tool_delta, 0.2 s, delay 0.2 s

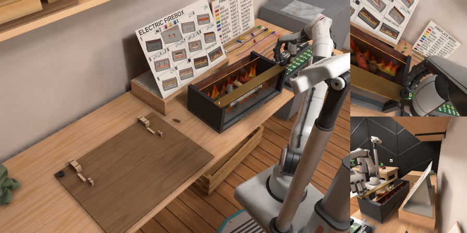R 568 995 1498, -1 100 -1, -51 1 86, 36, tips 21 38 177, 34 95 178, 9 95 178, -14 57 93, -30 55 84. Base. Camera 1199, 0 68 73, 100 0 0

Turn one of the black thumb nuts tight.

R500500508500500500501t500500500i500500500m500501500r500500500l500500500 B500500500
